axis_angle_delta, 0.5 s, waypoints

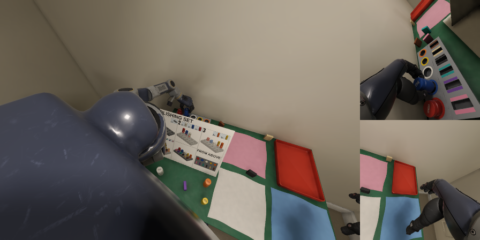R 461 -239 310, 0 0 -100, 100 0 0, 96, tips 15 -12 123, 21 106 124, 4 106 125, -13 107 122, -28 104 102. L 485 498 83, 11 6 -99, -64 77 -3, 27, tips 14 -24 124, 23 -66 125, 6 -66 125, -10 -42 56, -22 -42 51. Base. Head 52 52. Camera 80 60 737, 38 48 -79, 79 -62 0

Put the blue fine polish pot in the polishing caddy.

right position: 0.0 0.0 0.0
left position: 0.0 0.1 -0.6; rotation: -0.72 0.61 -0.33 0.3; gripper: 1.2; thumb: 0.2 -1.8 -0.5; index: -0.2 1.2 -0.4; middle: 0.0 0.7 -0.2; ring: 0.0 0.0 0.0; little: 0.1 0.0 0.0
base: 0.0 0.0 0.0
